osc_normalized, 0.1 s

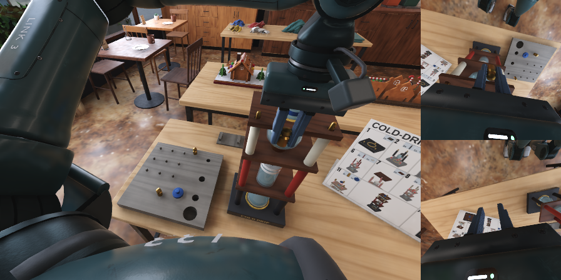R 327 -359 1102, -1 1 -100, -21 98 1, 30. L 360 19 1145, -1 0 -100, -19 98 0, 18. Base. Head 27 45. Camera 102 37 1358, 64 32 -70, 45 -89 0

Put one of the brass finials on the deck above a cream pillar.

[0.000, 0.000, 0.000, 0.000, 0.000, 0.000, 0.46, 0.084, -0.091, 0.068, 0.000, 0.000, 0.000, 0.74, 0.000, 0.000, 0.000, 0.000, 0.000]
